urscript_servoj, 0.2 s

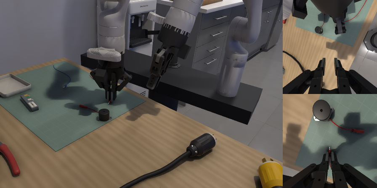R joints 34 60 -14 39 12 81 -23, 586 87 26, 0 0 -100, 34 -94 0, 5. L joints 13 20 7 102 -15 38 83, 569 225 114, 33 -15 -93, -93 -20 -30, 24. Camera 1126 512 418, -75 -44 -49, -54 84 7
servoj([0.5993, 1.0541, -0.2386, 0.6867, 0.2100, 1.4205, -0.4090]) # right
rq_move(241) # right
servoj([0.2356, 0.3484, 0.1308, 1.7860, -0.2562, 0.6646, 1.4502]) # left
rq_move(184) # left

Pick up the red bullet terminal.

servoj([0.5640, 1.0538, -0.2659, 0.6532, 0.2216, 1.4819, -0.2509]) # right
rq_move(255) # right
